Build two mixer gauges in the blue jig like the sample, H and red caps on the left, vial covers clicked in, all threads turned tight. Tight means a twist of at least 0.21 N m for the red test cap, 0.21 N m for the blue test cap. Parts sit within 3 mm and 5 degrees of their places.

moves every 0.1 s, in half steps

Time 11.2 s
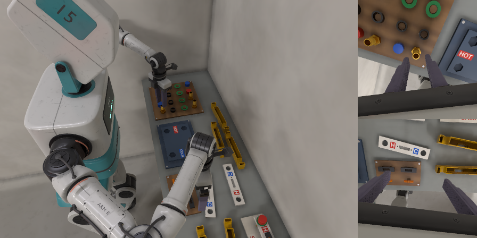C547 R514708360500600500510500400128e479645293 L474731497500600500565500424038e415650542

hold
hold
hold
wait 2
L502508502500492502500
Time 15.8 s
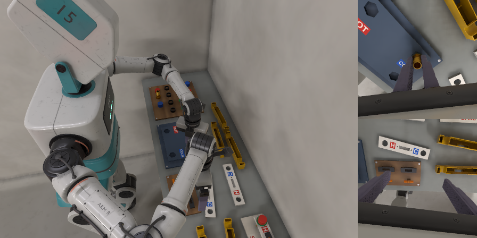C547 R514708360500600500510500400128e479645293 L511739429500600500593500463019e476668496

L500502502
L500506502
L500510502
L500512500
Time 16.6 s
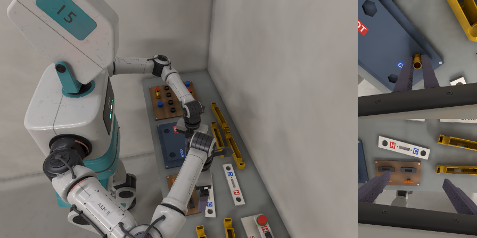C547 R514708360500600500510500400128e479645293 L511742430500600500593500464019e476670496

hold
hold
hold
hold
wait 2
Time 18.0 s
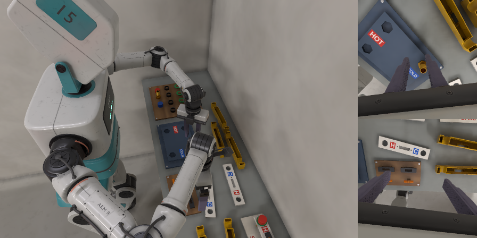C547 R514708360500600500510500400128e479645293 L512730443500600500593500464038e472663506

L512500624
L513502628
L513500630500500500500
L513500630
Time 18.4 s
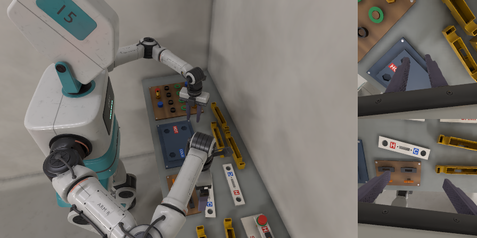C547 R514708360500600500510500400128e479645293 L515730471500600500593500464038e459660522

L513500628
L512500622
L509500603
L506502582
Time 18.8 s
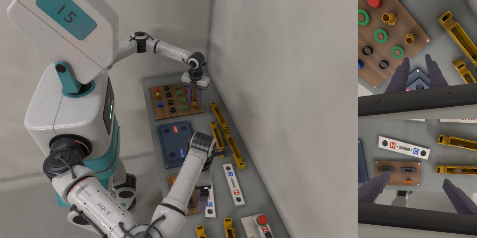C547 R514708360500600500510500400128e479645293 L517730497500600499593500464038e449658530

L505504556
L505504533
L502502514
hold
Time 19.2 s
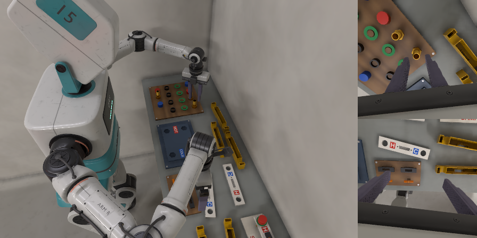C547 R514708360500600500510500400128e479645293 L518731506500600500593500464038e447658531

L500500500
hold
L500502500
L499510504
L500520510
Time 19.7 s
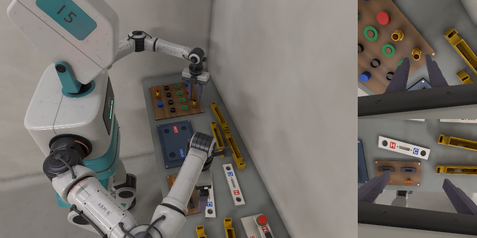C547 R514708360500600500510500400128e479645293 L518732506500600500593500464038e447658531

L501532508
L500542502
L500538500
L500524500
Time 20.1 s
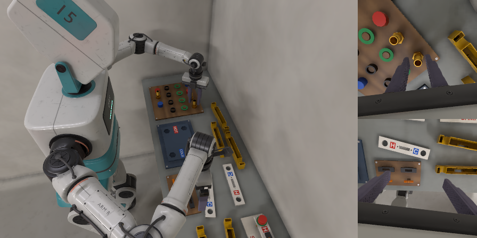C547 R514708360500600500510500400128e479645293 L518739508500600500593500464038e447661530

L500514500
L500510500
hold
hold
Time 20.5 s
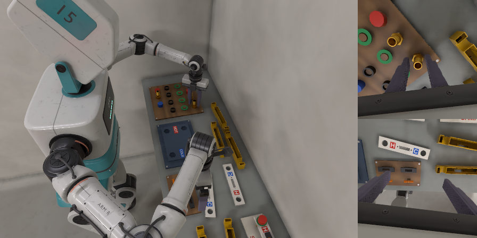C547 R514708360500600500510500400128e479645293 L518742508500600500593500464038e447662530

L500498498500500500462
L500500498
hold
hold
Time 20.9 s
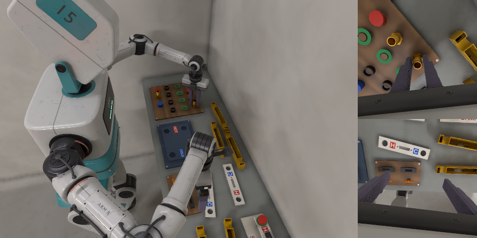C547 R514708360500600500510500400128e479645293 L518742507500600500593500464019e447662530

hold
hold
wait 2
L500488500
L498474498
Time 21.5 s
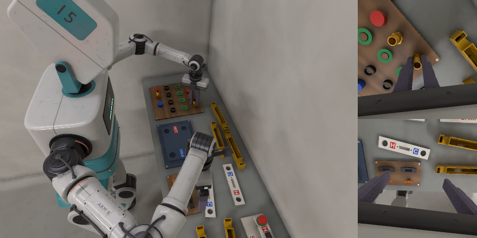C547 R514708360500600500510500400128e479645293 L518740507500600500593500464019e447662530

L496456485500502500500
L489446470500506500500
L480454448500508500500
L474472427500512500500
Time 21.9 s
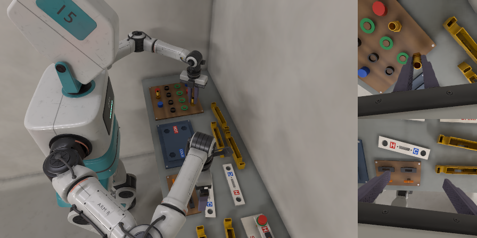C547 R514708360500600500510500400128e479645293 L514730498500600500591500459019e447659531

L468488403500516500500e518494491
L462496388500520502500
L459500384500524502500
L459500384498526502500
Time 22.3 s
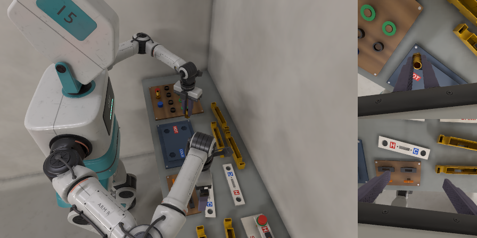C547 R514708360500600500510500400128e479645293 L506730474500600501583500445019e452659528

L457500383498528500500
L457500383500528500500
L459500384500524502500
L460502386498520502500
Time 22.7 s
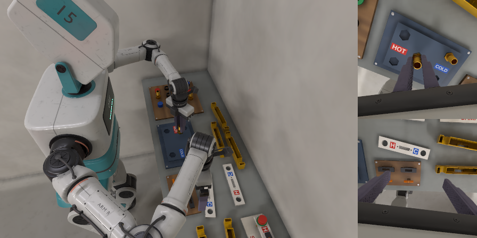C547 R514708360500600500510500400128e479645293 L497730448500600501571501429019e464662517

L461514394498518500500
L465526405498514500500
L472534424498512500500
L481534444500508500500
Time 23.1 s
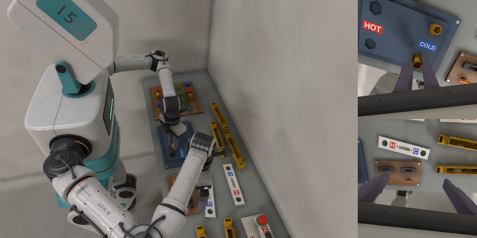C547 R514708360500600500510500400128e479645293 L490736428500600501563500422019e473668503

L490526466500504500500
L494516485498502500500
L499506496
hold
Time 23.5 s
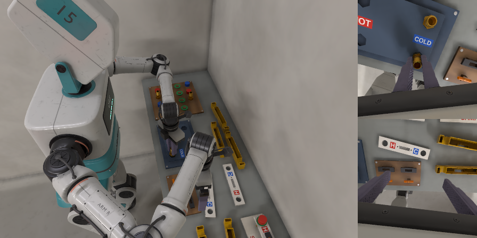C547 R514708360500600500510500400128e479645293 L489739425500600500562500421019e474670499

hold
L500500500
hold
L500502500500496500500
L500502500500492500500
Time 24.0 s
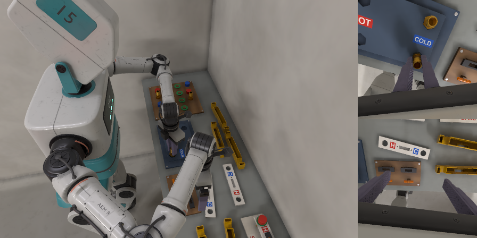C547 R514708360500600500510500400128e479645293 L489739425500600500563500423019e474671499

L500504500
L500506500
L500508500
L500506500
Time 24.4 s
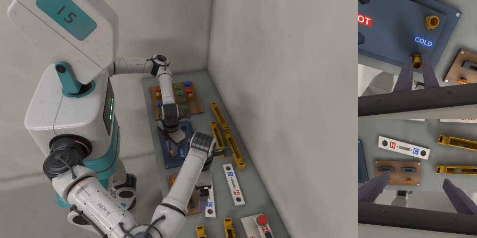C547 R514708360500600500510500400128e479645293 L489741425500600500565500424019e474671499

L500506500
L500506500
L500504500
L500504500500500500515
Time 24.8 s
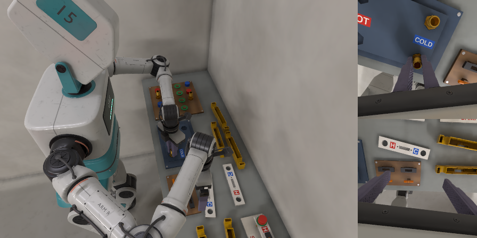C547 R514708360500600500510500400128e479645293 L489742425500600500564500424019e474672499

hold
hold
hold
hold
L500500500
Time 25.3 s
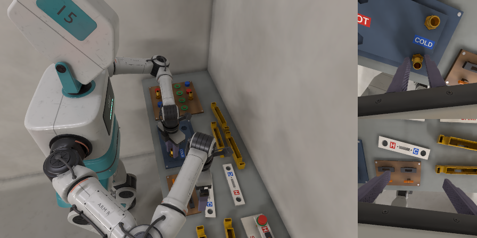C547 R514708360500600500510500400128e479645293 L489742425500600500565500424034e474672499

hold
hold
L500486500
L500470500500500500504
L502454502
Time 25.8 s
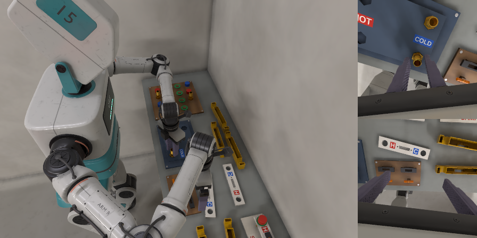C547 R514708360500600500510500400128e479645293 L489739425500600500564500424034e474671499

L503446509
L506456525
L510474546502498500500
L518488576
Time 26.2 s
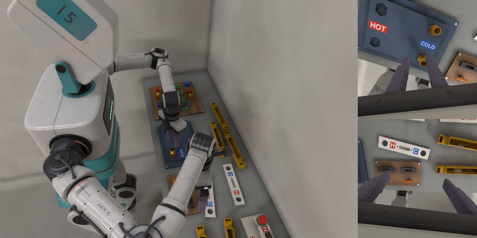C547 R514708360500600500510500400128e479645293 L491729433500600500565500424038e473665504

L524498597500498502500
L529502614
L530500623500496500500
L532500625
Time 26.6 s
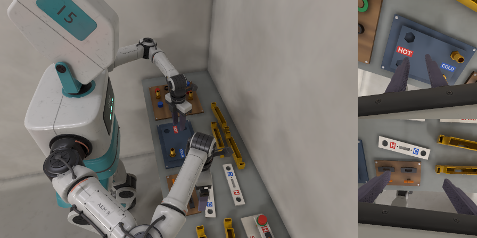C547 R514708360500600500510500400128e479645293 L497729459500600500567500426038e460662521

L532500625502496500500
L531500627502496500500
L532500625500496500500
L532500625500496500500
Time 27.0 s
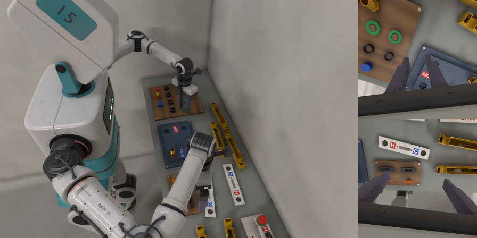C547 R514708360500600500510500400128e479645293 L504729487500600499569500428038e446658532

L532500625502496500500
L532500623
L529500616502498498500e484484510
L524504597e489488506
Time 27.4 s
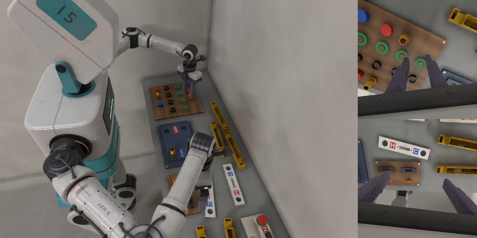C547 R514708360500600500510500400128e479645293 L511729513499600500571500429038e440656535

L520506576502498498500
L513508553
L509506532
L504502513
